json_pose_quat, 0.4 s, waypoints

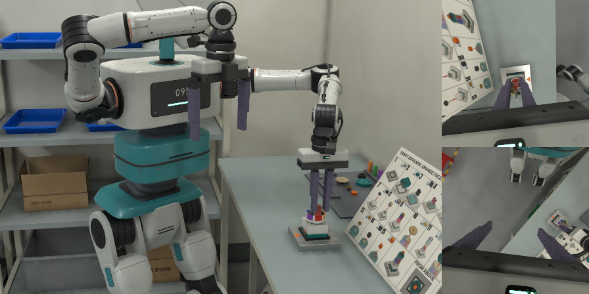R 431 -93 1166, 0 0 -100, 0 100 0, 128. L 484 225 901, 2 -1 -100, -49 -87 -1, 22. Base. Camera 1350 -830 1514, -74 60 -31, 62 78 1
{"right": {"position": [0.431, -0.093, 1.166], "rotation": [0.000, 0.000, -1.000, 0.000], "gripper": 0.128}, "left": {"position": [0.484, 0.225, 0.901], "rotation": [0.000, 0.967, -0.254, 0.013], "gripper": 0.022}, "base": [0.000, 0.000, 0.000]}

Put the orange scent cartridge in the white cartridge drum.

{"left": {"position": [0.484, 0.225, 0.915], "rotation": [0.001, 0.967, -0.254, 0.014], "gripper": 0.021}}
